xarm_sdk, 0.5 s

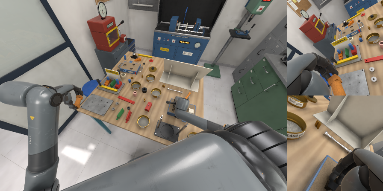R 429 -422 911, 1 1 -100, 74 -67 0, 20, tips 18 28 123, 25 64 125, 6 65 124, -14 43 56. L 500 212 1209, 1 0 -100, -97 25 -1, 68, tips 17 -2 124, 27 -87 124, 6 -86 124, -14 -43 56. Base. Head -20 54. Camera 119 -25 1628, 56 -20 -80, -34 -94 0
right.set_servo_cartesian([429.0, -422.1, 911.3, -179.9, -0.6, 48.1])
right.set_gripper_position(179)
right.move_thumb(17.5, 27.7, 123.5)
right.move_index(25.0, 63.9, 124.8)
right.move_middle(5.6, 64.8, 124.3)
right.move_ring(-13.6, 42.9, 56.0)
left.set_servo_cartesian([500.5, 211.5, 1208.8, -179.7, 0.0, -104.6])
left.set_gripper_position(599)
left.move_thumb(16.8, -2.3, 123.7)
left.move_index(27.2, -86.6, 124.5)
left.move_middle(5.6, -86.3, 124.5)
left.move_ring(-13.6, -43.0, 56.3)
base.move(0.0, 0.0, 0.0)
head.move(-19.7, 53.5)

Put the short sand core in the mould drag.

right.set_servo_cartesian([428.9, -422.4, 944.6, -179.9, -0.6, 48.0])
right.set_gripper_position(182)
right.move_thumb(16.6, 28.6, 123.5)
right.move_index(25.0, 66.0, 124.8)
right.move_middle(5.6, 64.6, 124.4)
right.move_ring(-13.6, 41.9, 60.0)
left.set_servo_cartesian([500.5, 211.4, 1209.0, -179.7, 0.0, -104.6])
left.set_gripper_position(469)
left.move_thumb(16.8, -13.1, 124.0)
left.move_index(29.2, -81.6, 125.5)
left.move_middle(3.6, -80.3, 123.9)
left.move_ring(-13.5, -43.0, 56.2)
head.move(-19.7, 53.6)
